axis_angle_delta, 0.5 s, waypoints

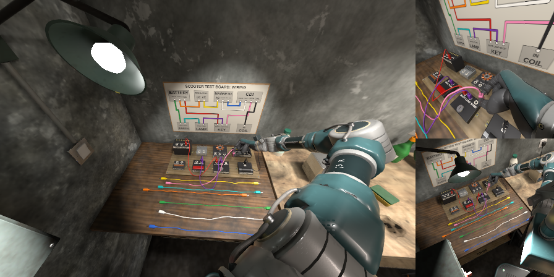R 440 -524 124, 27 59 -76, 92 -39 2, 0, tips 15 36 124, 17 57 126, 6 45 63, -10 43 56, -22 42 51. Base. Camera 117 -60 718, 58 -47 -66, -63 -77 0

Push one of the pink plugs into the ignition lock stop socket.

position: 1.6 0.2 -3.0; rotation: 0.88 -0.42 0.22 3.5; gripper: 0.0; thumb: 0.3 1.5 -0.5; index: 0.2 -1.5 -0.6; middle: 0.0 0.0 0.1; ring: 0.0 0.0 0.0; little: 0.1 -0.1 0.0
base: 0.0 0.0 0.0
